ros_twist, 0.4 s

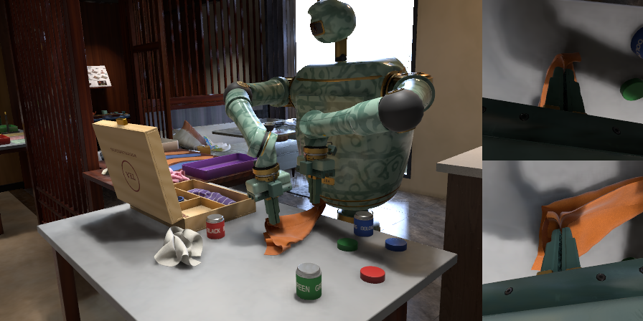R 472 81 56, -14 2 -99, -96 23 14, 2. L 323 93 80, 4 0 -100, 12 99 1, 2. Base. Camera 1170 835 437, -61 -77 -21, -78 63 -5

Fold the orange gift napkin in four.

right_twist: {linear: {x: -0.007, y: -0.036, z: 0.038}, angular: {x: 0.02, y: 0.06, z: -0.20}}
right_gripper: {position: 0.004}
left_twist: {linear: {x: 0.006, y: 0.017, z: 0.041}, angular: {x: -0.03, y: -0.06, z: 0.64}}
left_gripper: {position: 0.004}
cmd_vel: {linear: {x: 0.000, y: 0.000}, angular: {z: 0.000}}
